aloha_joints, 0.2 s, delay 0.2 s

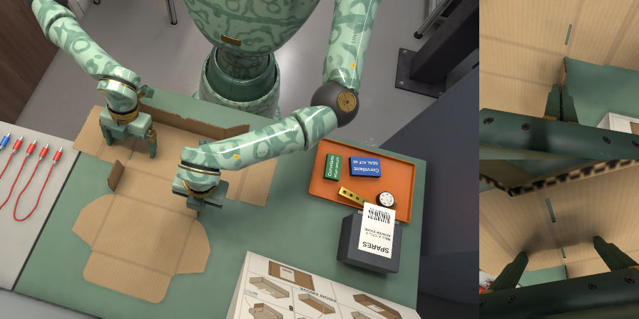R joints 66 36 -77 104 75 -96 93, 518 -147 797, 32 2 -95, -5 100 0, 110. L joints 78 14 -72 67 94 -106 85, 603 86 842, 12 -2 -99, -4 100 -2, 2. Torso joints 278. Base. Camera 741 188 1591, -34 -6 -94, -33 94 6
[1.358, 0.242, -1.258, 1.165, 1.648, -1.843, 1.479, 0.02, 1.159, 0.623, -1.350, 1.809, 1.309, -1.683, 1.631, 1.00, 0.278, 0.000, 0.000, 0.000]

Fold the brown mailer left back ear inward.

[1.352, 0.313, -1.285, 1.360, 1.644, -1.880, 1.617, 0.03, 1.137, 0.615, -1.357, 1.776, 1.286, -1.646, 1.596, 1.00, 0.277, 0.000, 0.000, 0.000]
